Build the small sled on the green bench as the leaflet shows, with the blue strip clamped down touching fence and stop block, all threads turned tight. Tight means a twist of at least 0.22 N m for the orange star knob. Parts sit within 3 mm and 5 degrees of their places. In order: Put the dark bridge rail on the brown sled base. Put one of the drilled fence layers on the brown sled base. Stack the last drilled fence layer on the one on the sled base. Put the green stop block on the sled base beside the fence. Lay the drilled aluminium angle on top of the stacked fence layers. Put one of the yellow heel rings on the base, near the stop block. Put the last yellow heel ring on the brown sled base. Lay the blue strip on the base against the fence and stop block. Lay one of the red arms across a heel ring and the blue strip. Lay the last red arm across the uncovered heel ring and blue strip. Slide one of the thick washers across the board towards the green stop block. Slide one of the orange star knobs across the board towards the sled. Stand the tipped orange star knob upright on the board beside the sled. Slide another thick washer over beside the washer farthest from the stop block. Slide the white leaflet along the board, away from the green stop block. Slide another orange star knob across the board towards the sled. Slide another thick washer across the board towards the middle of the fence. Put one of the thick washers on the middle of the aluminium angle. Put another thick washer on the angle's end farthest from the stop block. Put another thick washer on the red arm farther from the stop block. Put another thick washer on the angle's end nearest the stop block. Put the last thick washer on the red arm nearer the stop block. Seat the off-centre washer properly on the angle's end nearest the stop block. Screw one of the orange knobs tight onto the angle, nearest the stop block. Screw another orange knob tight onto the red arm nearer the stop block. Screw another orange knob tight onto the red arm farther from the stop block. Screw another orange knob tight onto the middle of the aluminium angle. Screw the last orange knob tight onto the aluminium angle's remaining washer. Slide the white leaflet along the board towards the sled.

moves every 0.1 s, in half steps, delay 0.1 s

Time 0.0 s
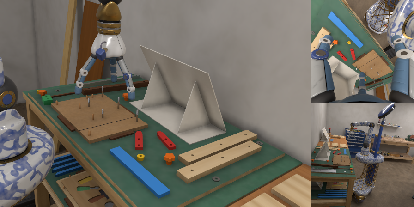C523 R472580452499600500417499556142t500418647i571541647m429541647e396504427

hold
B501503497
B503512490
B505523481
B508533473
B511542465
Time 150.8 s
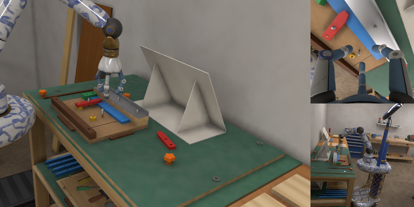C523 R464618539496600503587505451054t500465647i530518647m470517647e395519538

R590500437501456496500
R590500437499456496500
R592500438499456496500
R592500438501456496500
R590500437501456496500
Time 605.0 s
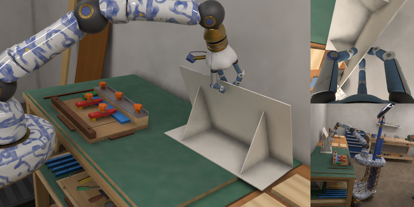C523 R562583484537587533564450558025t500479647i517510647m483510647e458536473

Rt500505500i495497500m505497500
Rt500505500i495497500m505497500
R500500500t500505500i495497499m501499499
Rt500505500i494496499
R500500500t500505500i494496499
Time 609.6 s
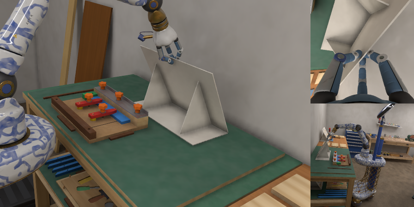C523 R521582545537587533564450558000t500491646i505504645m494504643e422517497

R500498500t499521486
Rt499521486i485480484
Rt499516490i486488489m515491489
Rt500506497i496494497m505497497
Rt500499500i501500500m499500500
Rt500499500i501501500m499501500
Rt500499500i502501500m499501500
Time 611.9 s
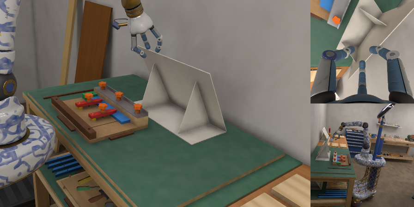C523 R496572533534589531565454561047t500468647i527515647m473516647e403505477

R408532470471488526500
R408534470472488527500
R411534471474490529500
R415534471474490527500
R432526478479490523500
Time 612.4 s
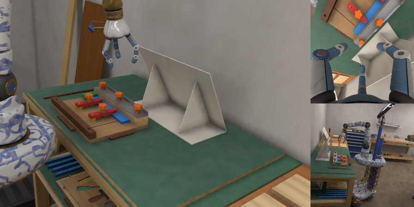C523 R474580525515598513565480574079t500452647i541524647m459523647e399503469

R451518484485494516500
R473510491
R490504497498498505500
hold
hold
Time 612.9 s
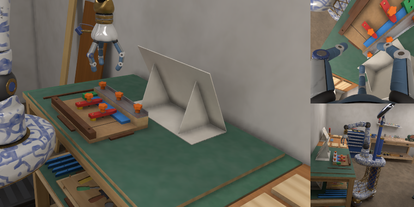C523 R460585520500600500561499579080t500452647i541524647m458523647e399503469

hold
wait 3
R500502500
hold
hold
hold
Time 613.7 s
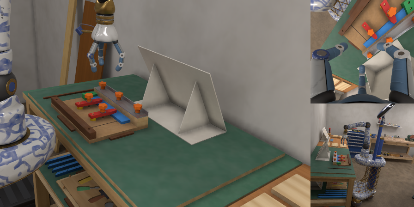C523 R460585520500600500561500579080t500452647i541524647m458523647e399503469

hold
hold
hold
hold
hold
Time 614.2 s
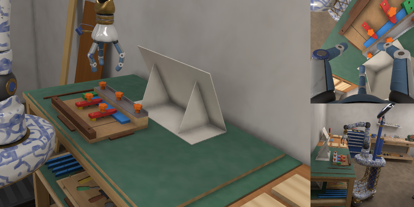C523 R460585520500600500561500579080t500452647i541524647m458523647e399503469

hold
hold
hold
hold
hold
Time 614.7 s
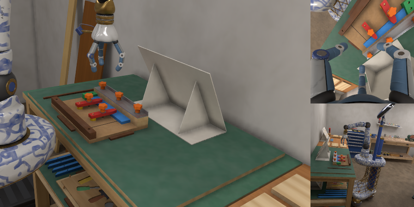C523 R460585520500600500561500579080t500452647i541524647m458523647e399503469

done
